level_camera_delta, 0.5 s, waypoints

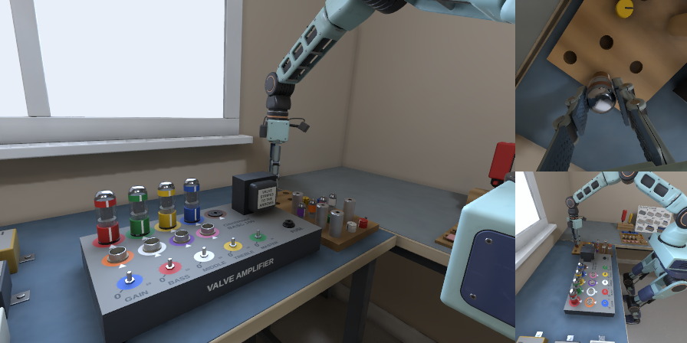R 59 220 799, -1 100 -1, 5 -1 -100, 36. Base. Camera 297, 1 24 97, 100 -5 0

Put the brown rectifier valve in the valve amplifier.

R494396490500500500489 B500500500
